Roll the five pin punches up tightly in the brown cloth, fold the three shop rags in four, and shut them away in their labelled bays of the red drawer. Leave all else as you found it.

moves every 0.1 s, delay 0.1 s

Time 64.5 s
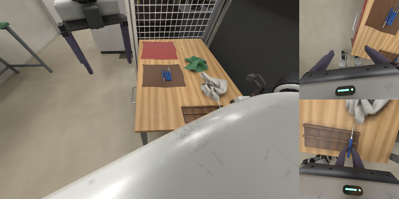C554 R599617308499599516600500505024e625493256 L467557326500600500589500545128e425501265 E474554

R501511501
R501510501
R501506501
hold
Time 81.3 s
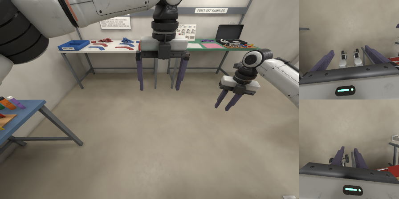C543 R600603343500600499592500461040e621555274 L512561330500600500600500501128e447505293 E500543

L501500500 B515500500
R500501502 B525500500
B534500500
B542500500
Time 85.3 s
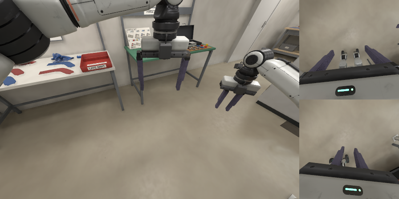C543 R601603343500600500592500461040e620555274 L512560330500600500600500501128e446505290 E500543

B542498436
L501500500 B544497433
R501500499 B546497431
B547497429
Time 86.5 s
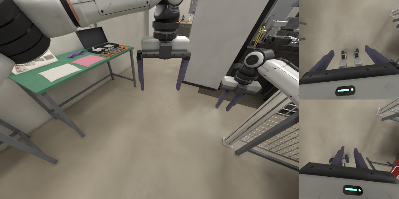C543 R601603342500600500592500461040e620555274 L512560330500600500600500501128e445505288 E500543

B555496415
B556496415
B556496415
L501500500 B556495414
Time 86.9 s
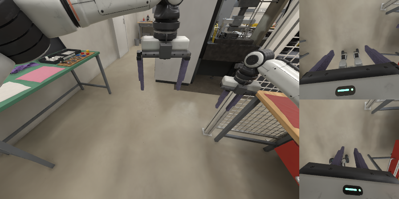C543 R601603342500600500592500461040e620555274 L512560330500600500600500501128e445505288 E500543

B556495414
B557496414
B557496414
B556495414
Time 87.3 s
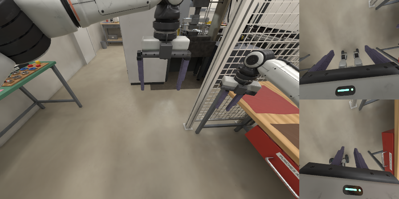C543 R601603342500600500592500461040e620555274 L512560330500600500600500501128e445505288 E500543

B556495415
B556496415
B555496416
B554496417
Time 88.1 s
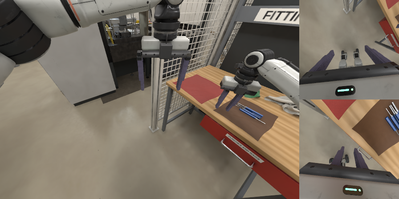C543 R601603342500600500592500461040e620555274 L512560330500600500600500501128e446505288 E500543

B550497424
B549497426
B548497427
L500500500 B546497429
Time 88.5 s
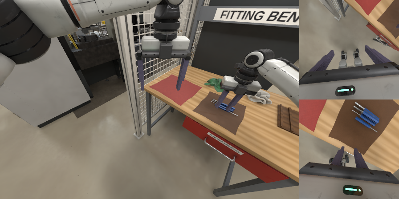C543 R601603342500600500592500461040e620555274 L512560330500600500600500501128e446505289 E500543

B545497432
B543497435
B542498437
B540498439
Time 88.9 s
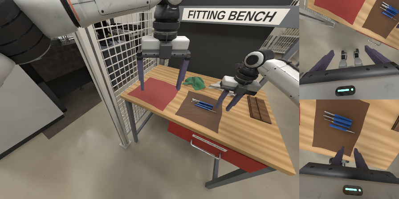C543 R601603342500600500592500461040e620555273 L512560330500600500600500501128e446505289 E500543

B538498441
R500500500 B536498444
B535499448
B533499451
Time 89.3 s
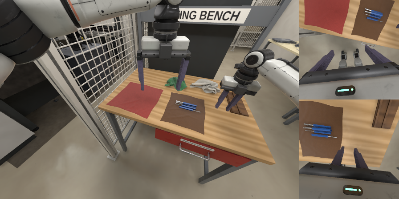C543 R601603342500600500592500461040e620555274 L512560330500600500600500501128e446505290 E500543

L499500500 B530499454
R500500500 B528498457
B526499460
B524499463
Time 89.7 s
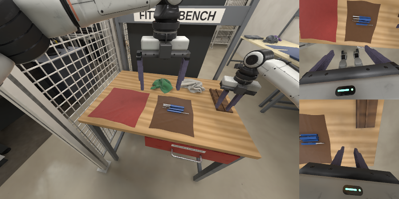C543 R601603343500600500592500461040e620555274 L512560330500600500600500501128e446505291 E500543

R499499500 B522500467
B520500471
R499500500 B517500474
L499500500 B515499477
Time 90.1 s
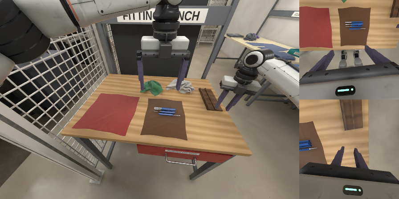C543 R600603343500600500592500461040e621555273 L512560330500600500600500501128e447505292 E500543

B512499481
B510500485
R499500500 B508500489
B505500492
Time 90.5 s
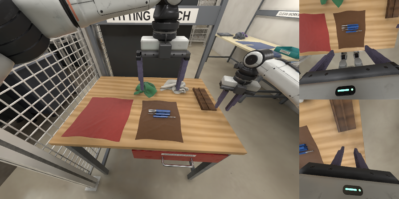C543 R600603343500600500592500461040e621555273 L512560330500600500600500501128e447505292 E500543

hold
R501499500
hold
hold
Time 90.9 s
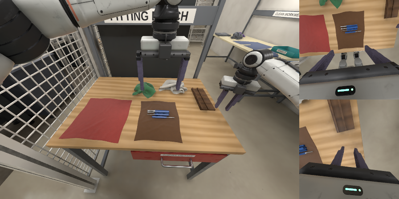C543 R600603343500600500592500461040e621555274 L512560330500600500600500501128e447505293 E500543

hold
hold
hold
B504500499
B516500497
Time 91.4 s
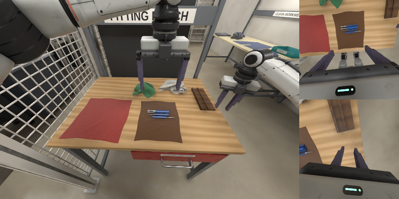C543 R600603343500600500592500461040e621555274 L512560330500600500600500501128e447505293 E500543

B532500494
B544500492
B546500491
B539499493
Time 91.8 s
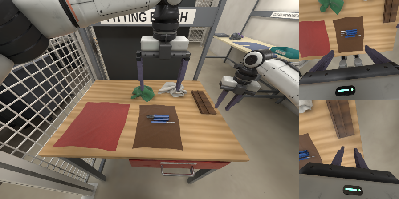C543 R600603343500600500592500461040e621555274 L512560330500600500600500501128e447505293 E500543

B525499495
hold
hold
hold
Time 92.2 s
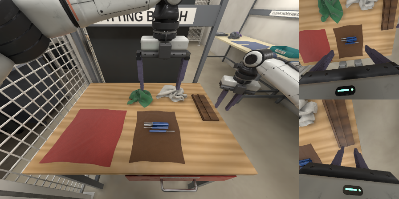C543 R600603343500600499592500461040e621554273 L512561329500600499600500501128e447505292 E500543

hold
hold
hold
hold
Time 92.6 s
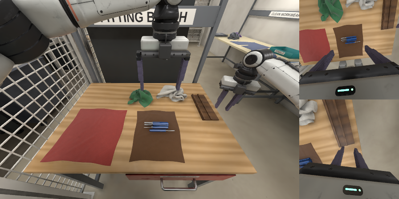C543 R600603343500600500592500461040e621555273 L512561330500600500600500501128e447505293 E500543

hold
hold
E500503
E500513
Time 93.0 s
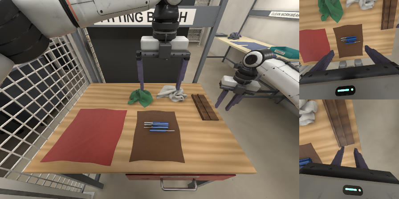C543 R600603343500600500592500461040e621555274 L512560330500600500600500501128e447505293 E500543

E500523
E500524
hold
hold
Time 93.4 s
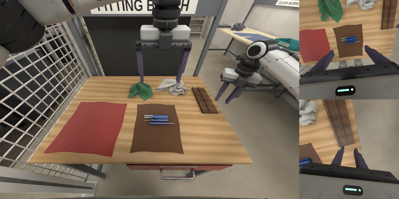C547 R600601344500600500592500461040e621553274 L512559330500600500600500501128e447504294 E500547

hold
hold
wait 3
R490501502501493500500 L498507503500506500493
R481503503501485501497 L496514506501512499486
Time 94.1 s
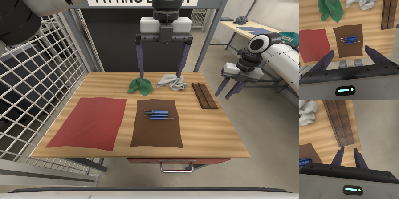C549 R600601344500600500592500461040e621553275 L512558331500600500600500501128e447503294 E500549

R477504504501483501500 L495516508501513499500
R477503504501483501500 L495516508501513499480
R478503503501483501500 L496516507501514499500
R478503503501483501500 L496516507501514499491
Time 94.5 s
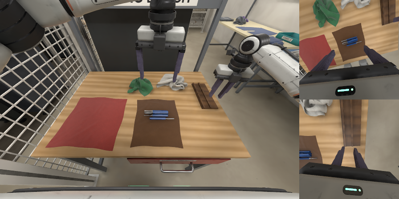C549 R591602345499600501599502484037e618554277 L510565334501600501598499482109e444508296 E500549

R477503504502483501500 L495515507501513499500
R477503504502483501500 L495515508501513499494
R477503503501483501500 L496515507501513499500
R478503503501483501497 L496516507501513499493
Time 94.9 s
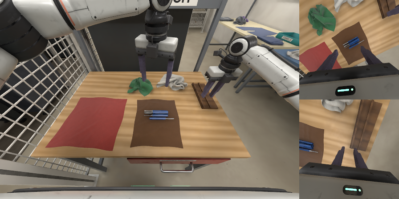C549 R581603347497600503599503511037e615555280 L508572337503600502592498462094e441512298 E500549

R478503504501483501500 L495516507501513499500e493508502
R478503504501483501500 L495516507501513499493e493506501
R477502504502483501500 L496515507501514499500
R478503503502483501500 L496515507501514499493
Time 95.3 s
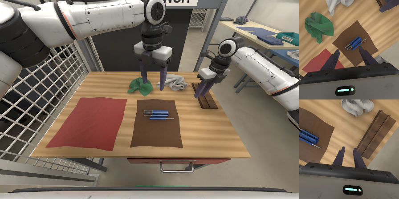C549 R571605348495600503593504537034e611556284 L506579340505600502583497444080e438516299 E500549

R478503503501483501500 L495516507502513499500
R477503504501484501500 L495516507502513499493
R477503504501484501500 L496516507501513499500
R478503503501483501497 L496515508501513499494
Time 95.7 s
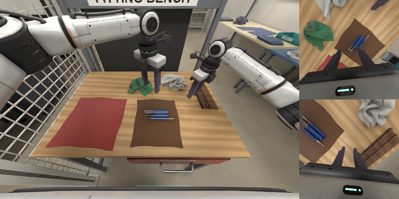C549 R561606350493600503580504560034e606557287 L504586343507600503569497428066e436521300 E500549

R478503503502483501500 L495515508501513499500
R477503503502483501500 L495515507501513499493
R477503503501483501500 L496516506501514499500
R478503503501483501500 L496516507501514499493
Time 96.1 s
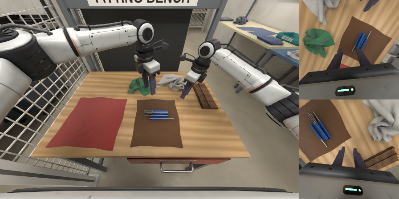C549 R551607351490599503562504579031e601557290 L502593346509600502553497415053e434526301 E500549

R478503504502483501500 L495516507501513499500
R477503504502483501497e488496507 L496515507501513499493
R478503503501484501500 L496515507502513499500
R478503503501484501500 L495516507502513499493
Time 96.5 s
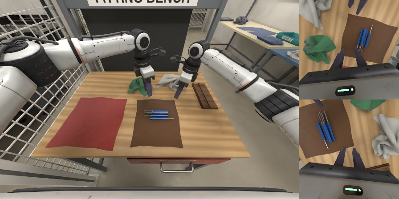C549 R541609353488599502539503592028e594557294 L500600349511599501534497406039e434531301 E500549

R477503503502483501500 L495516507501513499500e501507501
R477503503502483501500 L496515507501513499494
R478503503502483501500 L496516506501514499500
R479504503501484501497 L496516506501513499500
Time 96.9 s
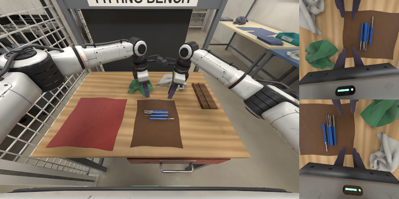C549 R531611354487599501514501599028e587556297 L498607352513599501514499401026e434535301 E500549

R485509503501490500500 L499516505501507500500
R491514502501497500497 L502516503501502500500
R493516502 L504517502
R493517502 L504517502
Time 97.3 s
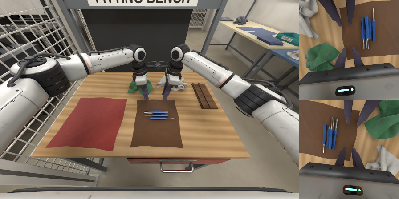C549 R524614355486599500498500600025e581557298 L497615354514599500501500400026e435540301 E500549

R493517502 L503517502
R494516502 L504515502
R497510501 L503509501
R499503500
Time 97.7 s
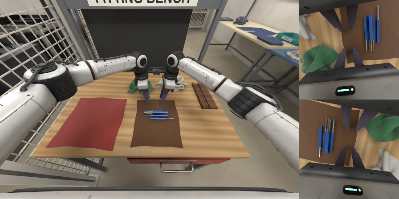C549 R521622356486599500498500600025e578560298 L499622355514599500501500400026e438544301 E500549

hold
hold
R500502500 L500502501
R500505500 L500505500
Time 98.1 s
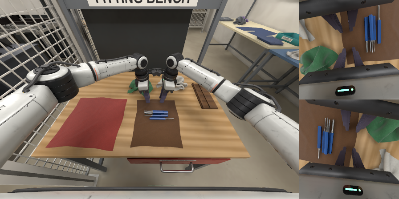C549 R521623356486599500498500600025e578561298 L499623355514599500501500400026e439544301 E500549

R500506500 L500506500
R500506500 L500506500
R500506500 L500506500
R500505500 L500506499
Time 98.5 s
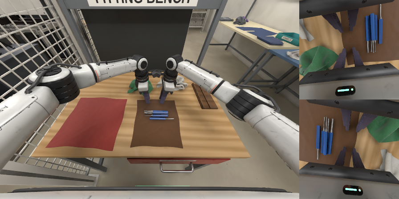C549 R521625356486599500498500600025e577562298 L499625356514599500501500400026e439546301 E500549

R500503500
L500501500
hold
hold
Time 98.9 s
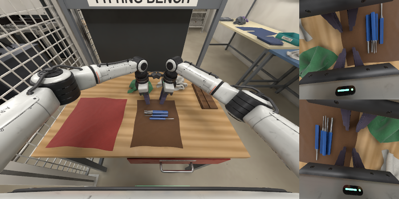C549 R521626356486599500498500600025e577562297 L499627355514599500501500400026e439547301 E500549

R500501500 L500501500
R500502500
L500501500
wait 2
R500501500 L500501500
hold
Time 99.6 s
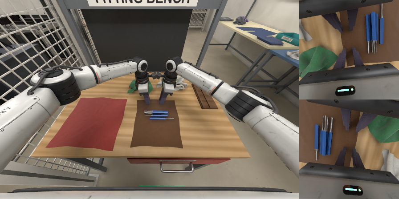C549 R521627356486599500498500600025e577562297 L499627355514599500501500400026e439547301 E500549

R500501500
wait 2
R500501499499500500496 L500501499500500500495
R500501498499500500490 L500501498500500500490
R500501498500500500490 L500501498500500500490
R500501498 L500501498499500500491
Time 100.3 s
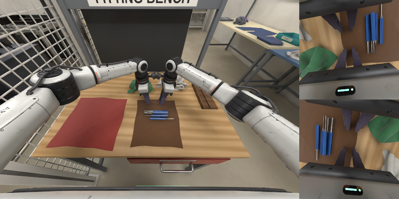C549 R521627355486599500498500600025e577562297 L499627355514599501501500400016e439547301 E500549

R500501498 L500501498
R500501498500500500494 L500501498500500500497e497496500
R500501498 L500501498
R501501497 L499501498500500500497
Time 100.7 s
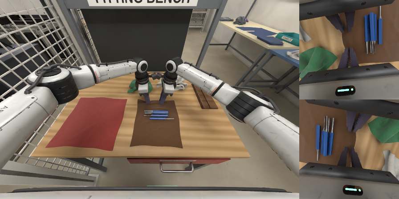C549 R521627354486599500498499600015e578563297 L499626354514599501501500400008e438545301 E500549

L499501497
R501501498 L499502498500500500506
R500501499499500500497
L499501499
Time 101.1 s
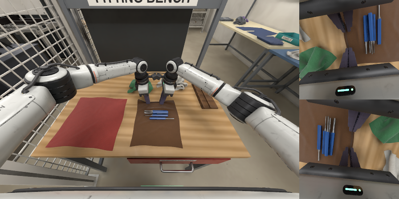C549 R521627353486599500498500600002e579563297 L499626353514599501501501400002e437545301 E500549

R500501500500500500506
R500501500500500500495 L500501500499500500495
hold
hold
